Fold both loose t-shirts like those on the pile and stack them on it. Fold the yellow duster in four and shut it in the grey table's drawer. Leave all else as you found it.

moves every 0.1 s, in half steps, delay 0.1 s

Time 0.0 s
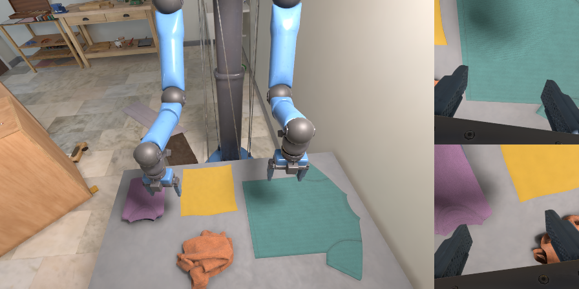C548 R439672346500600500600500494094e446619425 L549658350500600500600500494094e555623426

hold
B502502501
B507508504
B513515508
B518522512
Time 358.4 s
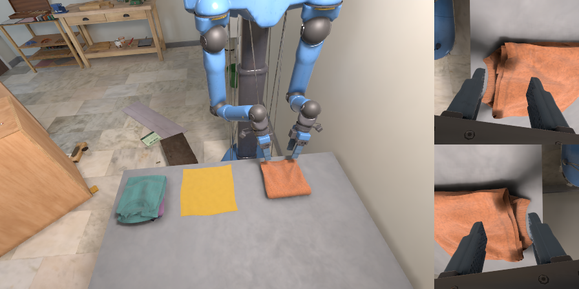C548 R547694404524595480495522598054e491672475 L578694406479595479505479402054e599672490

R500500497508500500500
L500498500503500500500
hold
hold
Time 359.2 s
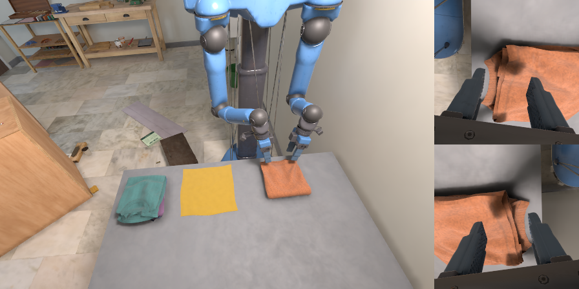C548 R547698404524596484495518598054e492672474 L577698406478596482505483402054e598672489

R501542501501500499500 L499542501
R501540501500500497500 L499540501
R500534500 L499534501
R500524500 L499524501
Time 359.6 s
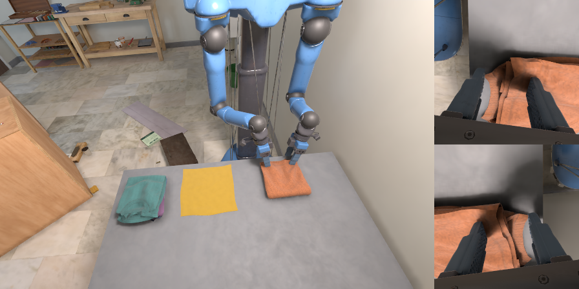C548 R548707404525596485494517598054e490672477 L577707406477596482505483402054e599672493

R500512500 L499512501
hold
hold
hold
hold
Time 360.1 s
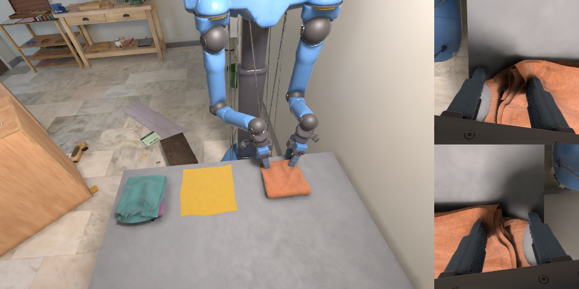C548 R548708404525596484494518598054e490672477 L577708406477596482505482402054e599672493

hold
R500502500 L500502500
R500504500 L500504500
hold
R500504500
L500504500
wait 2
R500506500500500500494 L501504499499500501494
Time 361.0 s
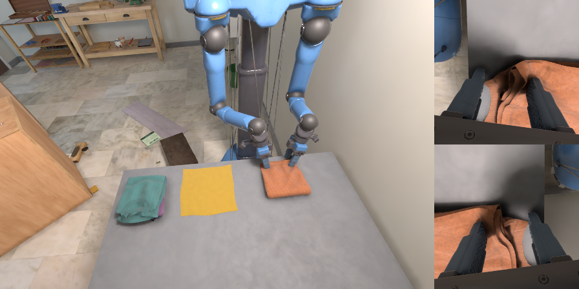C548 R548708404525596484494517598054e490672477 L577708406477596482505482402054e599672493

R500506497 L500504497
R500504494500500500488 L500504494500500500488
R500504492 L500504492
R502504490500500500489 L500502492500500500494
